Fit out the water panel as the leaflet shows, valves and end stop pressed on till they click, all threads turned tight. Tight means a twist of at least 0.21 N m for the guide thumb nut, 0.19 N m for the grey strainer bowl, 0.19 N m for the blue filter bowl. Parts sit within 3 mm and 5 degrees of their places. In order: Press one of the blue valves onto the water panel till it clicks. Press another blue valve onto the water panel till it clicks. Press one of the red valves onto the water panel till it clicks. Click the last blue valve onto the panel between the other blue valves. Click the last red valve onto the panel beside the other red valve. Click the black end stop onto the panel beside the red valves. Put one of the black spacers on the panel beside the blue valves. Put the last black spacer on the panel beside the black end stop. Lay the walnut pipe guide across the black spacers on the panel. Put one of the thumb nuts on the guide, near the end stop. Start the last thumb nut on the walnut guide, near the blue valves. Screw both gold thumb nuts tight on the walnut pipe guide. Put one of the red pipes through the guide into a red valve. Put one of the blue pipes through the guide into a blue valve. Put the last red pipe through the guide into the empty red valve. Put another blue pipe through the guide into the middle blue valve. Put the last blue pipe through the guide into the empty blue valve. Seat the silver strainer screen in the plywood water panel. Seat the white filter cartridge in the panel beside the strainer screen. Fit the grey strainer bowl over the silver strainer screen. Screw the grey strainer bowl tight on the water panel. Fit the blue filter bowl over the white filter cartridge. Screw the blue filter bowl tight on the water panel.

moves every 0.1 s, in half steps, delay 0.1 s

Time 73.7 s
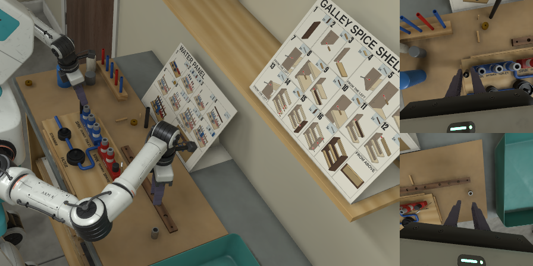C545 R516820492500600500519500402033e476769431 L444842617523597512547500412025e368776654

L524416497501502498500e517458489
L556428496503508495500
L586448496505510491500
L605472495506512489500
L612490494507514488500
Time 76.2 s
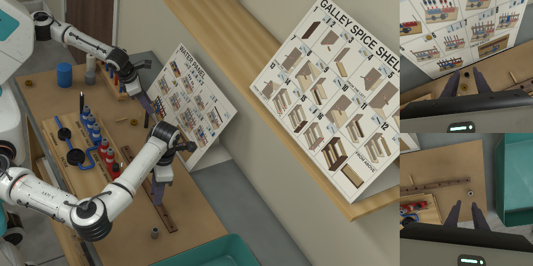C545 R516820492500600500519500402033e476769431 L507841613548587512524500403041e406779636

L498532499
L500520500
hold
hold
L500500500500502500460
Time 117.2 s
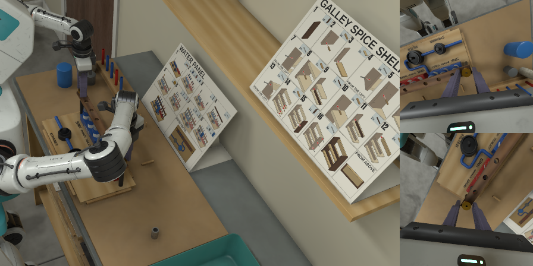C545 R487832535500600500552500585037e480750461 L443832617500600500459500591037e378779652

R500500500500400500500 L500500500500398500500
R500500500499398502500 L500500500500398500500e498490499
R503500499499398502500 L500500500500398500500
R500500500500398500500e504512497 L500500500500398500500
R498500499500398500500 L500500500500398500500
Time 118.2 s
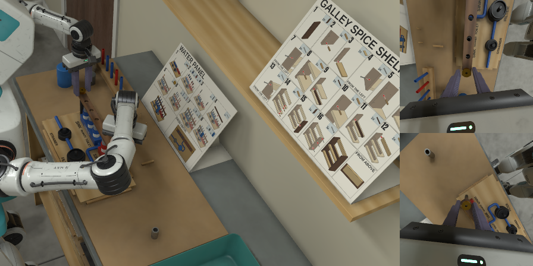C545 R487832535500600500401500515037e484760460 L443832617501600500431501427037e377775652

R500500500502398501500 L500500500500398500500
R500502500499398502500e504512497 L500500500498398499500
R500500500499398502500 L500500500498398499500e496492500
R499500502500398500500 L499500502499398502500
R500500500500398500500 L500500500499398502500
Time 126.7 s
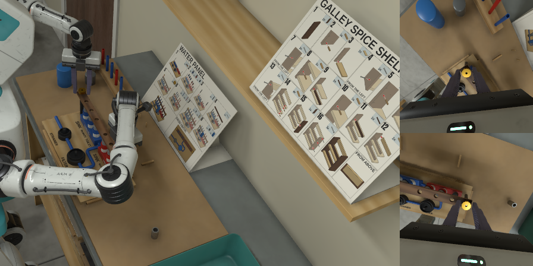C545 R488832535500600500566500425037e486768460 L443832617500600500599499513037e376770651

R500502500500442500500 L500500500500442500500
R500500500500480500500 L500500500500480500500
hold
hold
R500500500500500500463 L500500500500500500463
hold
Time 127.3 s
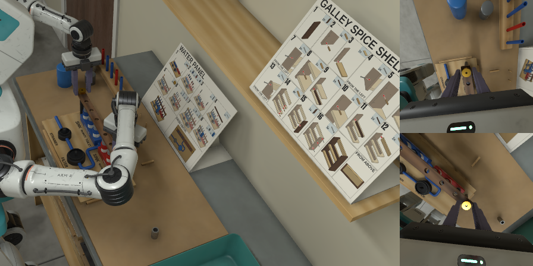C545 R487832535500600500588500453037e487770460 L443832617500600500588500547037e376770651

hold
hold
hold
hold
R500500500500508500500 L500500500500508500500
R500500500500544500500 L500500500500544500500
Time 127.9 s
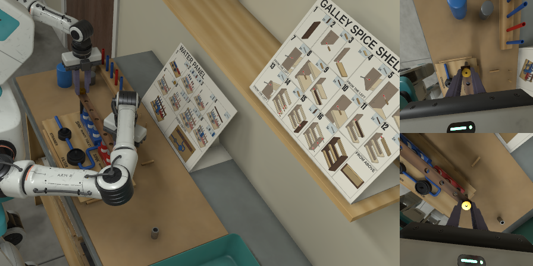C545 R487832535500600500588500452027e487770460 L443832617500600500589500546025e376770651

R500500500500582500500e497486501 L500500500500582500500e500502500
R500500500498600499500 L500500500500600500500
R500500500499602497500 L500500500500602500500
R500500500499602497500 L500500500500602500500
R500500500500602500500e497486501 L500500500500602500500e500504500
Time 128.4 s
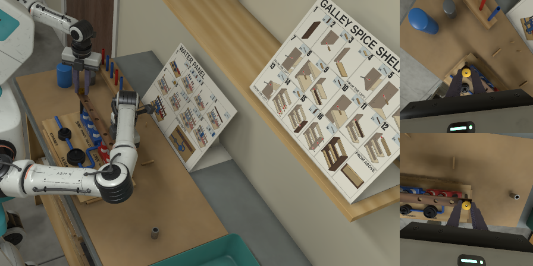C545 R487832535500600500526500403027e486767460 L443832617500600500594500467025e376772652

R500500500500602500500 L500500500500602500500
R500500500500602500500 L500500500500602500500
R500500500500602500500 L500500500500602500500
R500500500499602497500e495484502 L500500500500602500500e502502501
R500500500499602497500 L500500500500602500500
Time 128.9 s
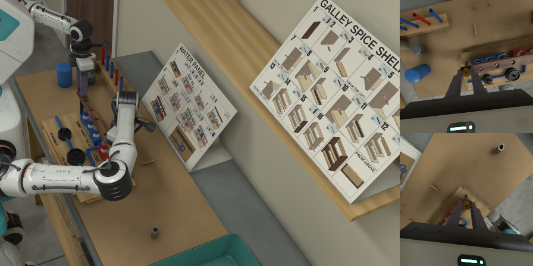C545 R487832535500600500441500419027e485765460 L443832617500600500534500406025e376774652

R500500500500602500500 L500500500500602500500
R500500500500602500500e495484497 L500500500500602500500
R500500500501602498500 L500500500500602500500
R500500500501602498500 L500500500501602498500e500502500
R500500500501600498500 L500500500501602498500
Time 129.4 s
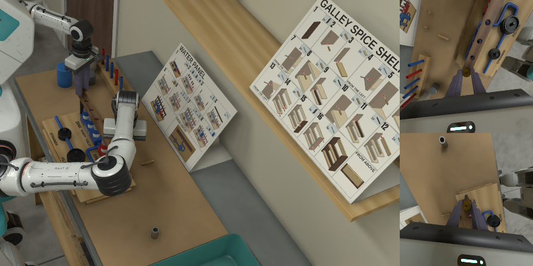C545 R487832535500600500400500504027e484760460 L443832617500600500441500419025e377775652

R500500500499600497500 L500500500501602498500
R500500500499602497500e494480503 L500500500501602498500
R500500500501602498500 L500500500501602498500
R498500499500602500500 L500500500501602498500e500502500
R498500499498602499500 L500500500501602498500
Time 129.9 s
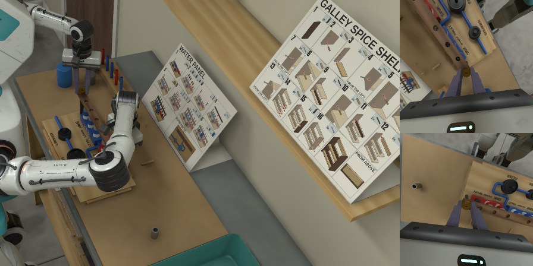C545 R488832535500600500456500590027e482756460 L443832617500600500401500514025e378777652

R498500499498602499500 L500500500501602498500
R498500499500602500500e490478506 L500498500501602498500
R500498500500602500500 L500498500500602500500e500500500
R500498500498602499500 L500498500500602500500
R500498500498602499500 L500498500500602500500
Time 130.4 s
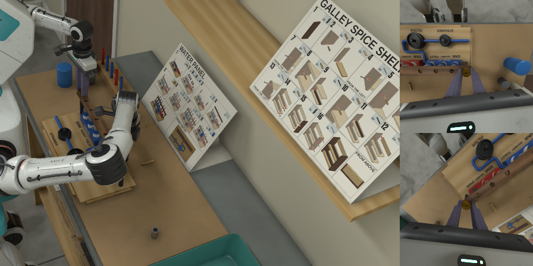C545 R488832535500600500550500586027e480750461 L443832617500600500457500590025e378778652

R500498500500602500500 L500498500500602500500
R500498500500594500511 L500498500500594500512e500500500
R500498500500558500500 L500498500500558500500
R500498500500520500500 L500498500500520500500
hold
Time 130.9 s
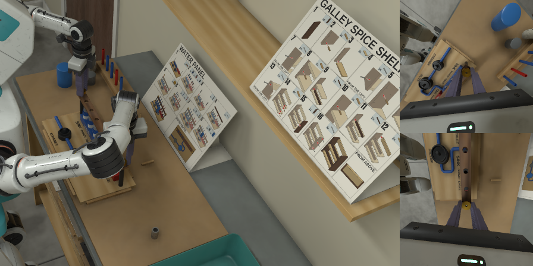C545 R488832535500600500595500530027e478747462 L443832617500600500529500596025e378779652

hold
hold
R500502500498492499500 L500502500500492500500
R500502500500456500500 L500502500500456500500
R500500500500418500500e507512495 L500500500498418499500
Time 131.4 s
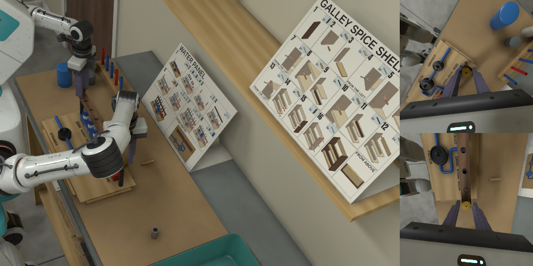C545 R488832535500600500595500531038e478747462 L443832617500600500528500596037e378779652

R500500500500402500500 L500500500498402499500
R498500499500398500500 L499500502500398500500
R500500500500398500500 L500500500500398500500e498488499
R500500500499398502500 L500500500500398500500
R500500500499398502500e506514497 L500500500500398500500
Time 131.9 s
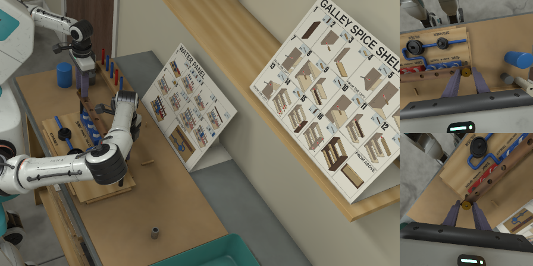C545 R487832535501600500535500594038e481752461 L443832617501600500443501582037e377778652

R500500500500398500500 L500500500499398502500
R500500500500398500500 L500500500500398500500
R500500500501400503500 L500500500500398500500
R500500500499400502500 L500500500500398500500e498490499
R502500501500398500500e504510497 L500500500500398500500
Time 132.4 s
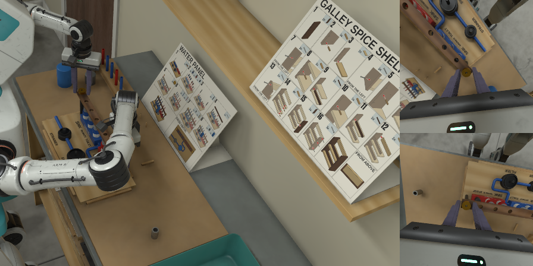C545 R487832535500600500442500581038e483757460 L443832617501600500400501498037e377777652

R500500500500398500500 L498498499500400500500
R500500500500398500500 L500498500500400500500
R500502500499398502500 L500500500499398502500
R500500500499398502500e503510499 L500502500498398499500e498492499
R500500500502398501500 L500500500500398500500
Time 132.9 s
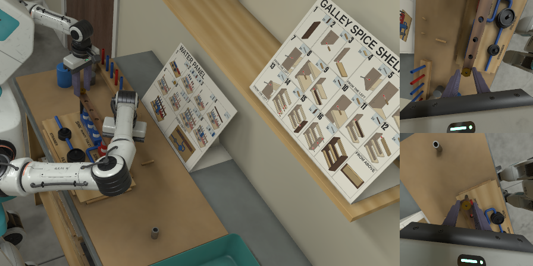C545 R487832535501600499400500497038e484761460 L443832617500600500446500416037e377775652

R498500499502398501500 L500498500500398500500
R500500500499400502500 L500500500500398500500
R502500501497400501500e503508504 L500502500498398499500e497490501
R499500502500398500500 L500500500498398499500
R498500499500398500500 L500500500500398500500
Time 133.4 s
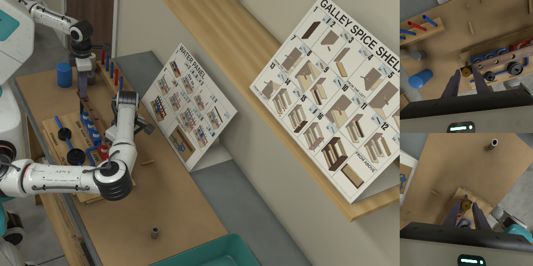C545 R488832535500600500455500411038e486765460 L443832617501600500549500413037e376772652

R501502498500398500500e502508501 L500500500499400502500
R502500501499398502500 L500500500498400499500e496488498
R500500500499398502500 L500500500500398500500
R498500499500398500500 L500500500500398500500
R500500500500398500500 L500500500500398500500
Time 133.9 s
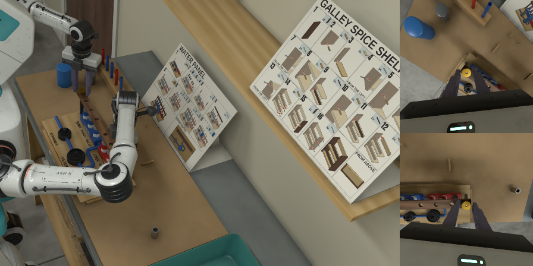C545 R487832535500600500541500409038e486768460 L443832617500600500598500482037e376771651

R500500500500406500500e502506501 L500500500500406500500
R500500500500442500500 L500500500498442499500
L500500500498480499500
hold
hold
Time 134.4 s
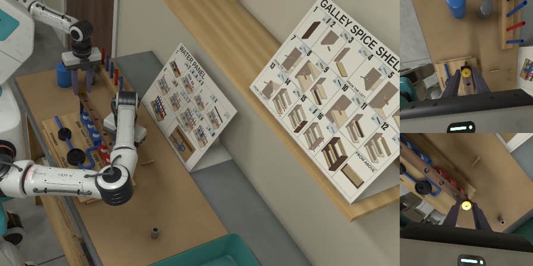C545 R487832535500600500588500453038e487770460 L443832617500600500589500546037e376770651

R500500500500500500462 L500500500500500500463
hold
hold
hold
L500500500
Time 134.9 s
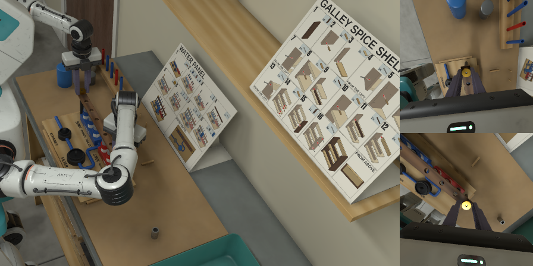C545 R487832534500600500588500453027e487770460 L443832617500600500589500546025e376770651

hold
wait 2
R500500500500524500500 L500500500500524500500
R500500500500566500500 L500500500502566501500e500498500
R500500500500592500500 L500500500502594501500
R500500500500600500500 L500500500500600500500
